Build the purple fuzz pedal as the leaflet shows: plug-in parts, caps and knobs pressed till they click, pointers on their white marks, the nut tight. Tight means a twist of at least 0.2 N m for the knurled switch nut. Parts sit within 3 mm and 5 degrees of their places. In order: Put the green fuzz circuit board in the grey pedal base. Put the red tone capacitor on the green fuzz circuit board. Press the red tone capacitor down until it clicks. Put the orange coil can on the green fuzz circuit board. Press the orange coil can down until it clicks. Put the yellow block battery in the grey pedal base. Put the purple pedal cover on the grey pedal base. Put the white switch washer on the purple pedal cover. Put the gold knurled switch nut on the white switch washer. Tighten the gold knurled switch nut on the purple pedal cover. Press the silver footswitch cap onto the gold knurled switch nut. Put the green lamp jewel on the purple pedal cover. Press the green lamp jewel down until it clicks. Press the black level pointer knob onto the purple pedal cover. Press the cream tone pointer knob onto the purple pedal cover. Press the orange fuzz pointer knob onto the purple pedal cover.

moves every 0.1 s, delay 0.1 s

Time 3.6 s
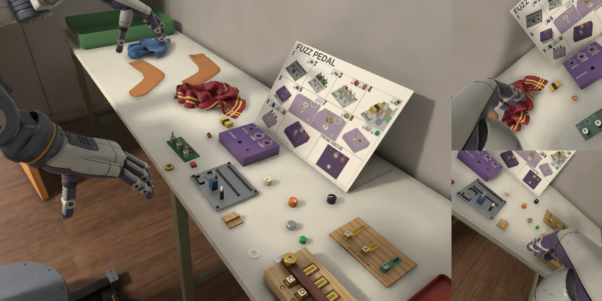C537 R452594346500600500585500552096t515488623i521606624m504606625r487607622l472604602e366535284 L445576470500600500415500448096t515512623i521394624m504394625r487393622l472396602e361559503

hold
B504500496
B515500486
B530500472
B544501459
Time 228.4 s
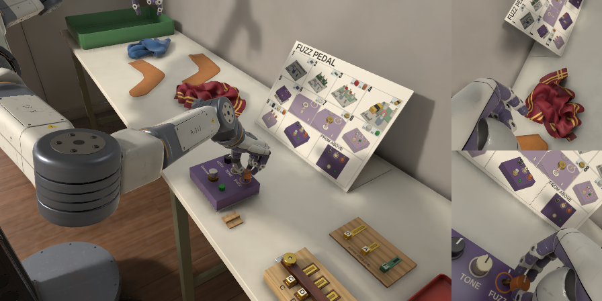C537 R514636413500600500586500551014t515531624i524559625m507561625r490542556l478542551e454568329 L436575547501600499401501515036t515488625i514418625m506456574r490460566l478461560e343568563

Ri498493497
hold
hold
R499501501499501500500
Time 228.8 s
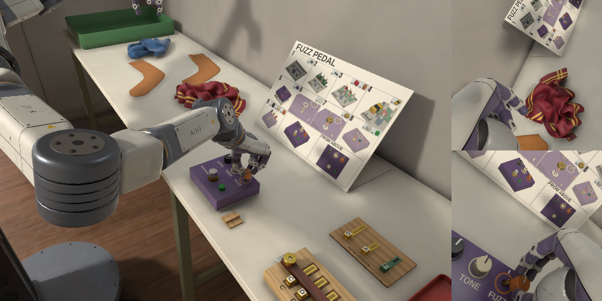C537 R514636413500600501586500551014t515531624i524559625m507561625r490543556l478542551e453568329 L436575547501600499401501515036t515488625i514418625m506456574r490460566l478461560e343568563

R499501503499503499500
R498500505499504498500
R498500505498504498500
R498501504498504498500
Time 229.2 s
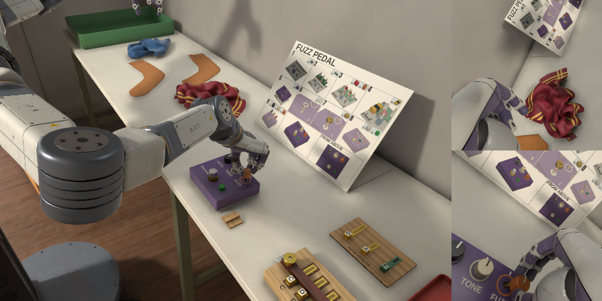C537 R513636414502600499588499547014t515531624i524559625m507561625r490543556l478542551e455568330 L436575547501600499401501515036t515488625i514418625m506456574r490460566l478461560e343568563

R499501504498504499500
R499502504499503499500
R499503502499502500500
R499505500
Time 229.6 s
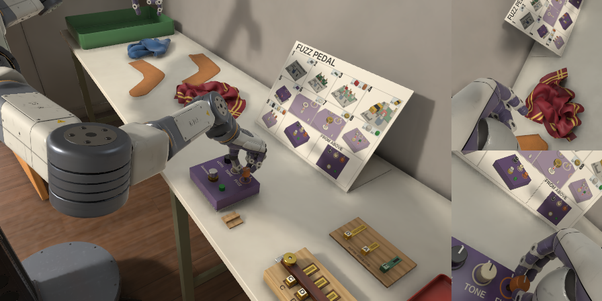C537 R513637415503600497590499543014t515531624i524559625m507561625r490543556l478542551e457567332 L436575547501600499401501515036t515488625i514418625m506456574r490460566l478461560e343568563

R500505500e501497503
R500505500e501496503
R501504500
R500504500
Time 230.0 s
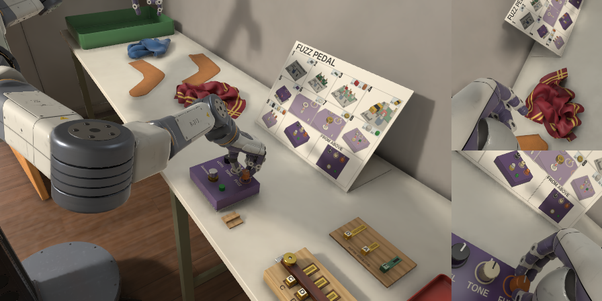C537 R513639415503600496590499543014t515531624i524559625m507561625r490543556l478542551e457566333 L436575547501600499401501515036t515488625i514418625m506456574r490460566l478461560e343568563

R500504500
R500504500
hold
hold
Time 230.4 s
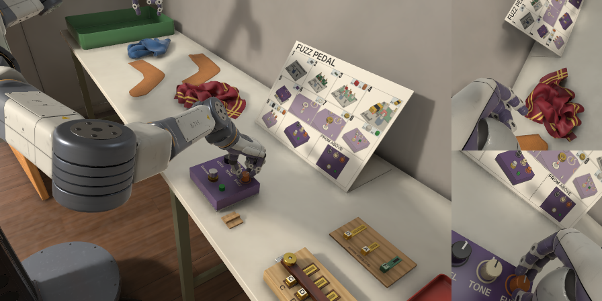C537 R513640415503600496590499543014t515531624i524559625m507561625r490543556l478542551e458567333 L436575547501600499401501515036t515488625i514418625m506456574r490460566l478461560e343568563

hold
R500498500
R500497500
R500497500
hold
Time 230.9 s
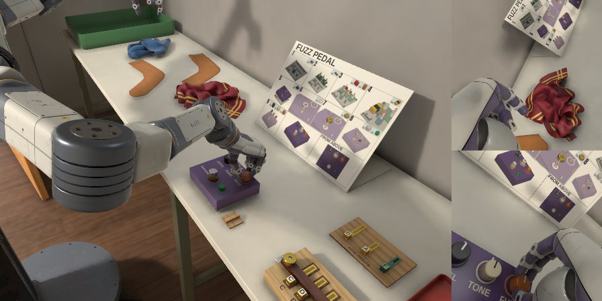C537 R513639415503600496590499543014t515531624i524559625m507561625r490543556l478542551e457567333 L436575547501600499401501515036t515488625i514418625m506456574r490460566l478461560e343568563

hold
Rt503515495
hold
hold
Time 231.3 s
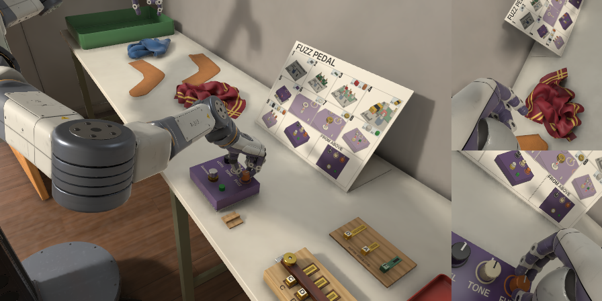C537 R513639415503600496590499543014t516531624i524559625m507560625r490543556l478542551e457567333 L436575547501600499401501515036t515488625i514418625m506456574r490460566l478461560e343568563

R500501500
R500503500
R500506500
R500507500
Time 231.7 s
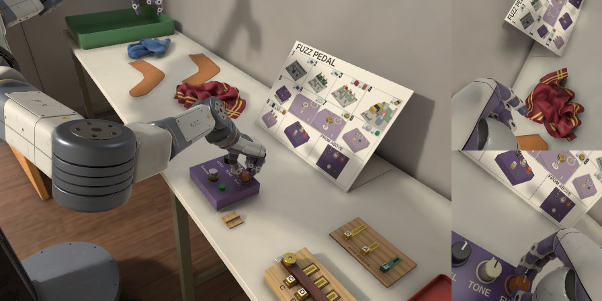C537 R513640415503600496590499543014t516531624i524559625m507560625r490543556l478542551e458567333 L436575547501600499401501515036t515488625i514418625m506456574r490460566l478461560e343568563

R500506500
R500507500t501518494m499491496
R500510500500500500500t501521493i499491497
R500511499t502523492i498490497m499490495
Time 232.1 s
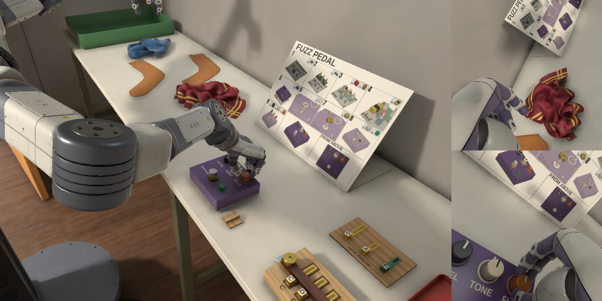C537 R513641416504600497590498543013t516531624i524558625m506560624r490543556l478542551e458567334 L436575547501600499401501515036t515488625i514418625m506456574r490460566l478461560e343568563

R500512499
R500513498i498492497
R500512498t501522492m500491497
hold
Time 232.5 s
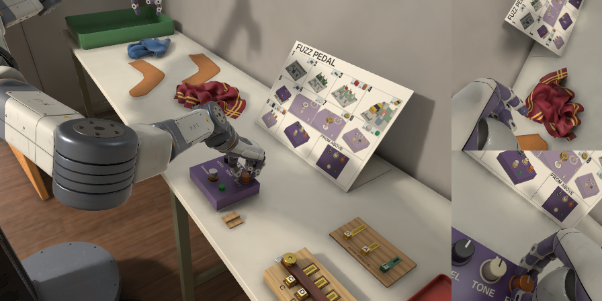C537 R513642416504600497590497544012t516531624i523557624m506559624r490543556l478542551e458567334 L435575547501600499401501515036t515488625i514418625m506456574r490460566l478461560e343568563

hold
R500505498t500514496i499495499m500495498
R500498498t500502500i500499500m500499500
R499487498t500498500i500501500m500501500
R497472498500499500500t500496500i500503500m500503500
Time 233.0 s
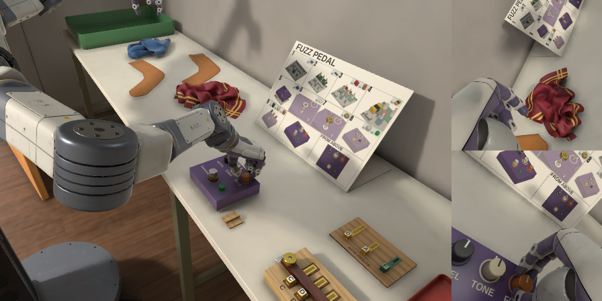C537 R513641415503600496590499543016t516529624i524559625m506561625r490543556l478542551e457567333 L436575547500600499401501515036t515488625i514418625m506456574r490460566l478461560e343568563

R485456497501497500500t500496499i500503499m500503499
R469449494501495501500t500498500i500505500m500504500r500499502l500499501
R455453490501493502500t499499500i500505500m500504500r500497503
R449461488501492502500i500505501m500503501r500498506l501498505
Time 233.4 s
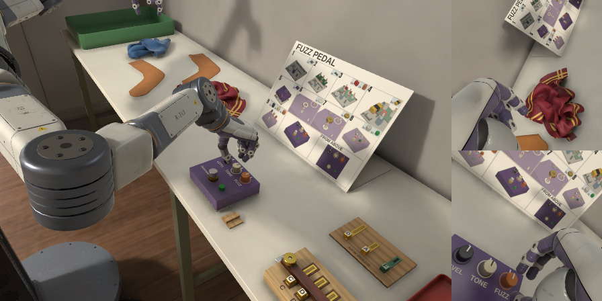C537 R502622413503600498587498549023t516526624i524564625m506565624r490541557l478541552e449569324 L436575547501600499401501515036t515488625i514418625m506456574r490460566l478461560e343568563

R452470488501492502500m500502501l501499504
R460477491501494502500r500500503
R476487495501496502500m500501500r500500502l501499503
R490496498t500499501m500501500r500500502
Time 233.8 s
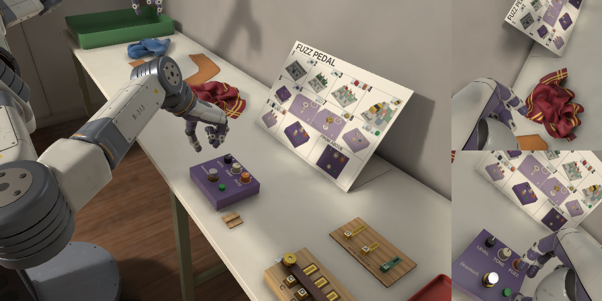C537 R486612410502600500583499556026t515526624i524567625m506567625r490540562l479539556e439573317 L436575547501600499401501515036t515488625i514418625m506456574r490460566l478461560e343568563

Rr500500502l500499503
Rr500500502
Rr500500502
Rl500501501
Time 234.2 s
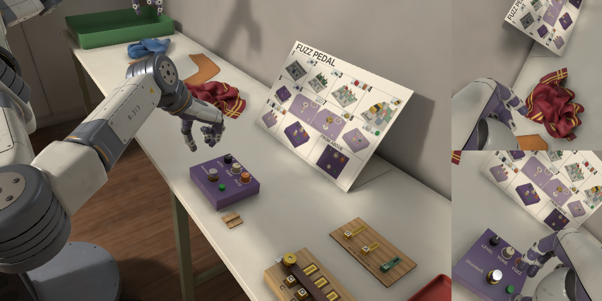C537 R486612409501600500583499556027t515525625i524567625m506568625r490540565l479538559e438574317 L436575547501600499401501515036t515488625i514418625m506456574r490460566l478461560e343568563

hold
hold
hold
hold
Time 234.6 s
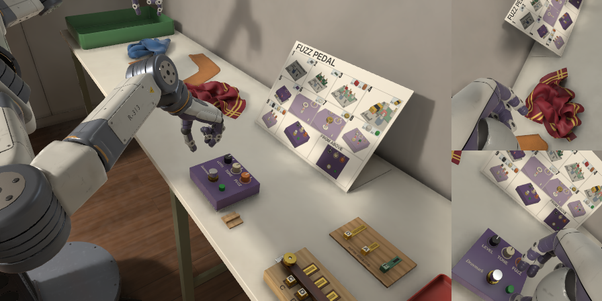C537 R486612409501600500583500556027t515525625i524567625m506568625r490540566l478539560e438574317 L436575547501600499401501515036t515488625i514418625m506456574r490460566l478461560e343568563

hold
hold
hold
hold
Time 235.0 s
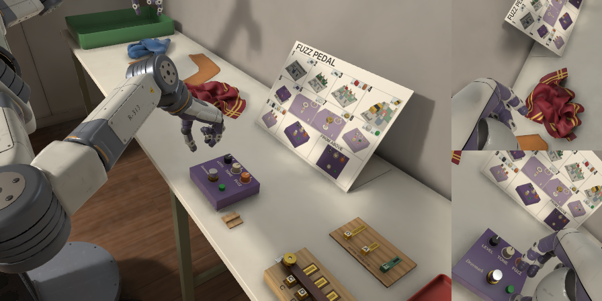C537 R486612409501600500583500556027t515525625i524567625m506568625r490540566l478539560e438574317 L436575547501600499401501515036t515488625i514418625m506456574r490460566l478461560e343568563

done
